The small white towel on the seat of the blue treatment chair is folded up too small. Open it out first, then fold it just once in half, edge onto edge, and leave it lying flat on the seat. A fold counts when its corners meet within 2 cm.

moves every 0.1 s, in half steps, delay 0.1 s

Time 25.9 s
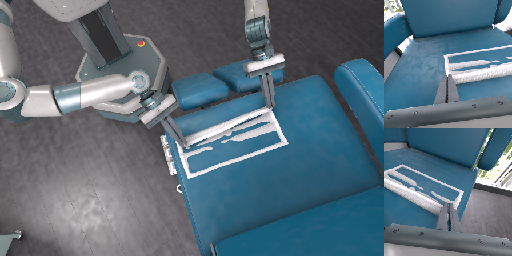C569 R483698310549565442424500435004e370634326 L562697345523564427405500469003e533627474

hold
hold
R485494502499500498524 L508494509500500500526
R471488502500502500500 L517488518
R468470500504502503500 L522470520
R476452495508504507500e490482494 L518450508500500500497e500470500
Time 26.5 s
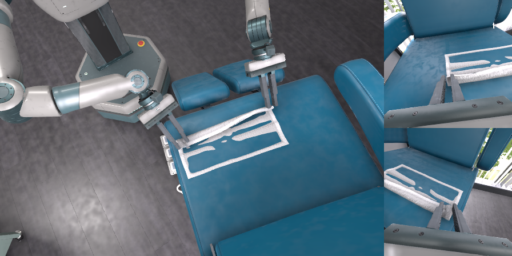C569 R480697311549565442424500436028e367633325 L564696346523565427405500469029e534626476

R500444468517508514500e514456504 L513442474503500501500
R522452444525512520497 L511448439504500500500
R537468422530514520500 L515470404505500502500
R538492417529512518500 L523494386
R534510414525510516500 L530510378504498500500
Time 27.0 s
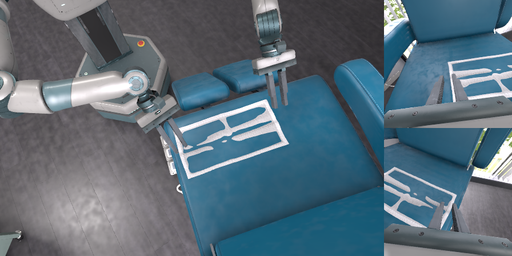C569 R482688301537578449419500441025e375625328 L568687336523566429405500469026e531621462

R533516415519510514500 L530516378
R528518423516508512500 L527516393502498499500
R521516435512506509500 L522516412502500499500
R512510459508504507500 L513510445
L503504473
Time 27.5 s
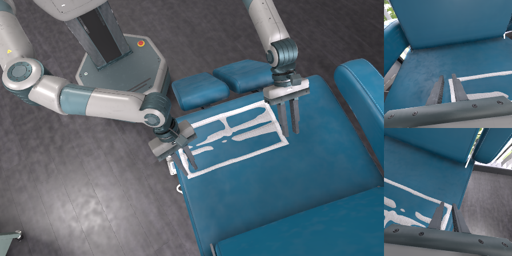C569 R489692284526588460416500446025e391627338 L574691313522568430405500470026e518632433

hold
L499496503500498500500
R498498501
hold
hold
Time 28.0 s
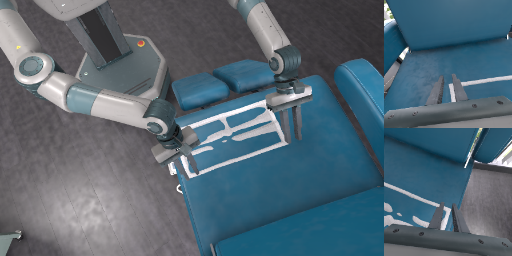C569 R490692283525588460415500447025e393627340 L575691311522568431405500469026e516632431

hold
L495496503
R495498503
hold
R495496503
hold
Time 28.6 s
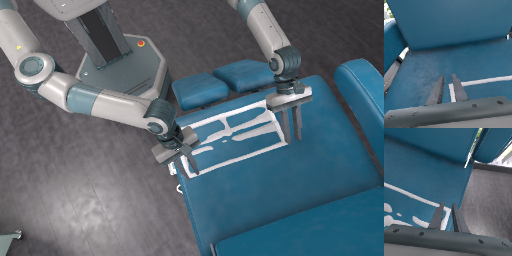C569 R490692283525588460415500447025e393627339 L575691311522568431405500469026e517632431

R497496502
hold
hold
R492514498 L493512504503500501500
R487532493499498498500 L490530503505498502500
R486548492 L489546504508498502500
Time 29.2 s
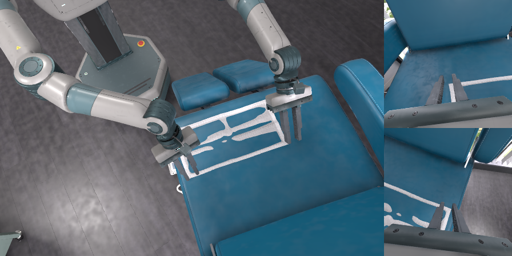C569 R489694282525588460415500447025e392628339 L575693311522569432405500469026e516633430

R486550492 L489550501507498501500
R491548496500498500500 L493544504504498500500
R493542499 L494540506
R496528500 L495526503
R498512501500500500491 L495510503500500500490
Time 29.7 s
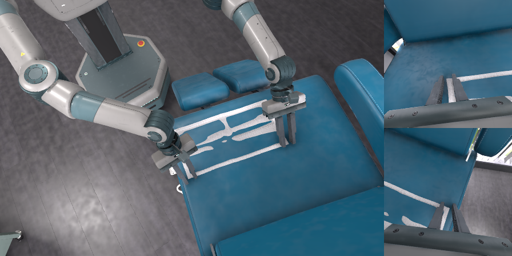C569 R488704281526588460416500446025e391634339 L574702311523571434405500468025e513638426

R499506503 L492510502
R504506503500500500492 L490510503503500501493
R505506504 L488510502
R505506504501500502495 L488510502502500499495
R505506504 L485510502
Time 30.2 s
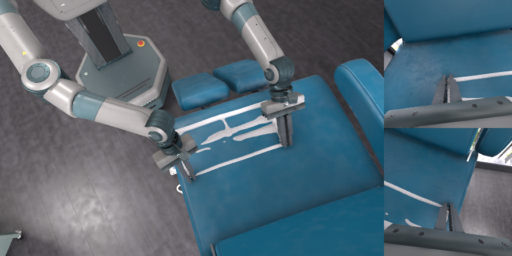C569 R489704282526588460416500445002e393634340 L572702310522571433405499468004e512639426

R506506506 L488510502
hold
R502504503500500500500 L490508503
R500496504 L491500505503500501490
R498484505 L491490508
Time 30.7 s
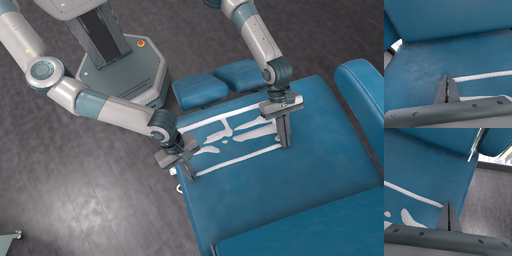C569 R490704282526588460416500446002e395634341 L572702310523571433405500468003e513638427

R496474509 L491480509
R495468507 L492472511503500501500
R494472506 L495472507
hold
hold
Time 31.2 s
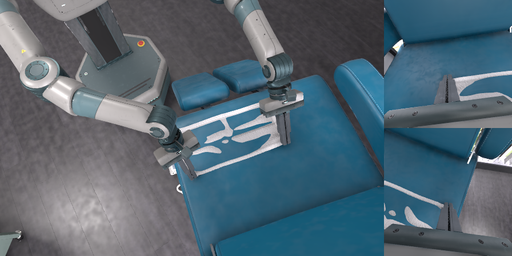C569 R490699283526588461416500446002e393631340 L571699311522572434405500468003e516635430

L497496502
hold
R496494505 L496492505
R493476513494500497500 L492474511496500497500e514484517
R489456525486500492500 L489454522494500497500e531464542
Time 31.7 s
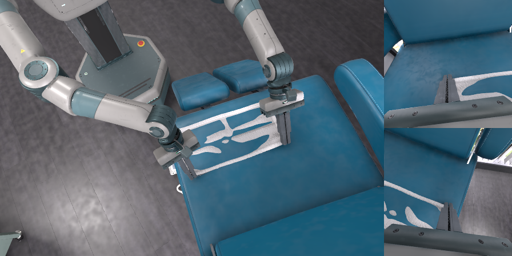C569 R490699283526588460416500446002e392630339 L571698311522572434405500468003e516634431

R482440545481500486500 L485438538491500496500
R475432562477500483500 L480432555489500497500
R471440578476500481500 L475442567486500496500
R470454590474500482500 L474456576486500496500
R468478594475500484500e463500479 L472478577487502498500
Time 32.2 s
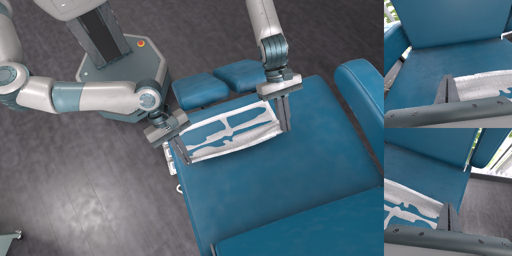C569 R485686296535576445416500446002e377623329 L568686322526565428406501467003e527622451

R470496590475500484500 L473498575487502498500
R471516583478500485500 L475518569489502497500
R473530575479500487500 L476530564489500497500
R475538567482500489500 L478536556492500498500
R480540555486500492500 L483540546493500499500
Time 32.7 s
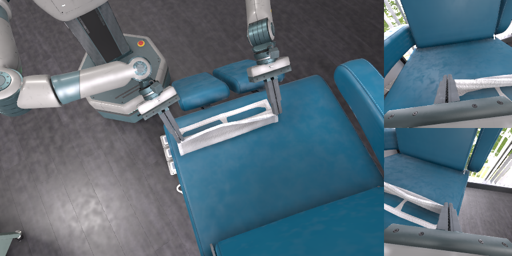C569 R480690314543562434416500446002e374628328 L563689337527558423405500467003e533626470

R484540546490500494500 L485540538495500498500e504534532
R485540538493500495500 L488538532e501534527
R488528527494500497500 L489528522496500497500e500524521
R493516516 Le499516507
hold
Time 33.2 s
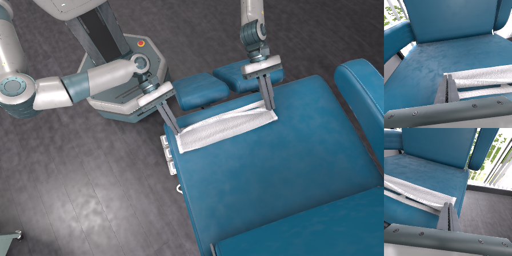C569 R477697321545556430416500446002e375634329 L561697343527556421405500467003e533632477

L498496501
R498498501
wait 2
L498498501
R499498498
hold
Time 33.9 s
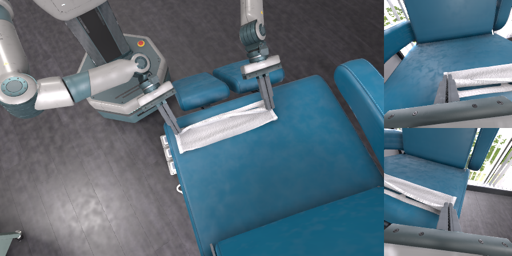C569 R477697321545556430416500446002e376634329 L561697343527556421405500467003e533632477

hold
hold
R488496502500500500526 L504494507500500500526
R477492504500500500530 L512490516500500500529
R458476507503500501500 L519476530503500501500
R445460508505500502506 L519460542506500503507
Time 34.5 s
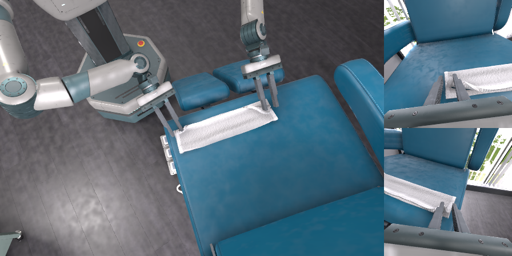C569 R475697321545556430416500446032e374633328 L563697345527556422405500467032e534631479

R422442500513500507500 L524442551514500504500
R405434489518500511507 L530432557522500506507
R392426480522500515500 L533426559525500509500
R390428479522500515505 L532426558525500509504
R400434481521500513500 L527434552524500510500
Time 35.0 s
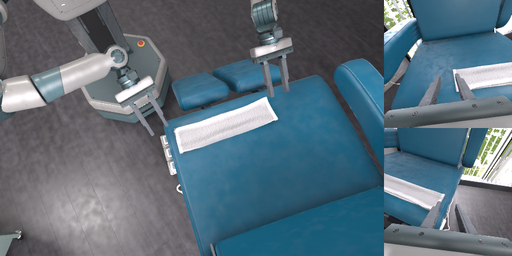C569 R457684320541566437416500445051e355620321 L569684356525566429406500467050e534615484

R418446484518500511500 L522446543520500507500
R448466490511502508500 L513464527
R475482496
L499494503503500501500
R497498499501500502500
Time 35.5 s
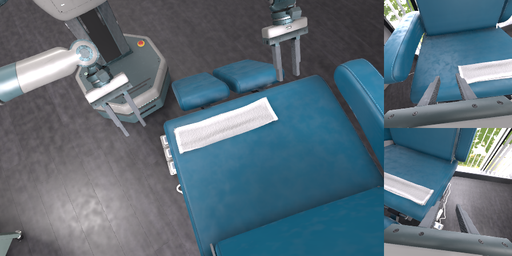C569 R445676318537574443416500446050e344613319 L573676363522574436405500467050e534611486

R497498499
hold
L498496501
hold
hold
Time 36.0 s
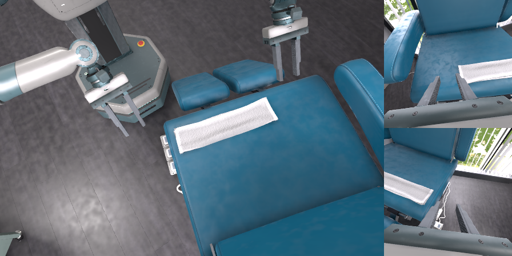C569 R444676317536574444416500446050e344613319 L573676362522574437405500467050e534611486

hold
hold
hold
hold
hold
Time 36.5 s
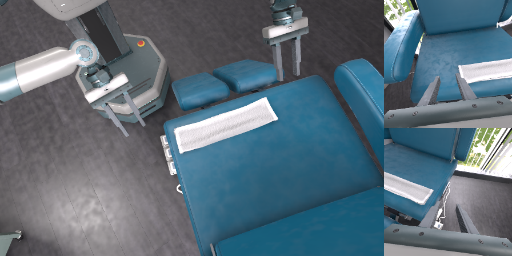C569 R444676317536574444416500446050e344613319 L573676362522574437405500467050e534611486

done
